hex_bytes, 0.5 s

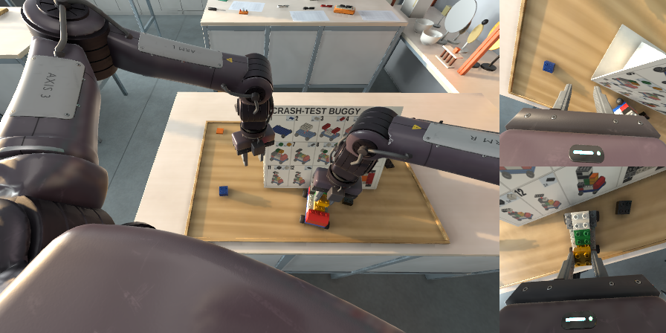R 221 548 254, 0 100 0, 97 1 -25, 31. L 10 516 375, 1 100 0, 94 -1 35, 42. Base. Head 24 56. Camera 684, 0 83 56, 100 0 0

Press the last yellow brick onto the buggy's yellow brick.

7DA8298B3800800800D328008008008008008009F2800800800800800
